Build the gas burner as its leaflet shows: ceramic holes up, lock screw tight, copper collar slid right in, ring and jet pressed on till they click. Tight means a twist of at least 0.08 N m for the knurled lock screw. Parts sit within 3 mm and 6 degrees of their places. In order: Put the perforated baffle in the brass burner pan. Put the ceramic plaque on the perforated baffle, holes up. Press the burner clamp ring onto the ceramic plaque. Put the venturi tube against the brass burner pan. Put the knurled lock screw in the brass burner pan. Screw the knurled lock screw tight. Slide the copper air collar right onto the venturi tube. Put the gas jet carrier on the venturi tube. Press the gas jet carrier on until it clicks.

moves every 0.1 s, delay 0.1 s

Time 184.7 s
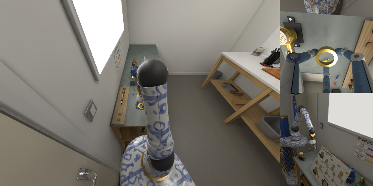C545 R511659370499600501415499553051t500467646i529517646m471517646e512539311

R549495485499520500500
R548496486499520500500
R541497488500519500500
R533499490500517499500
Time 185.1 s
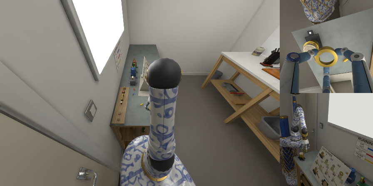C545 R531657364498600501436498577051t500467646i529517646m471517646e519537307

R522503493499510499500
R512505496
R505504499
hold
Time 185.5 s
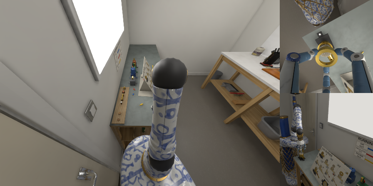C546 R540659361499600501446499584051t500467646i529517646m471517646e521537308

R500500500
hold
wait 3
R500504500
R500509500i460478475m540478474
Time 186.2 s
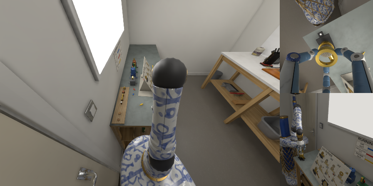C545 R540659361499600501446499584051t500467646i529517646m471517646e521538309

R500512500501500499500
R500513499
R500512499
R501509500
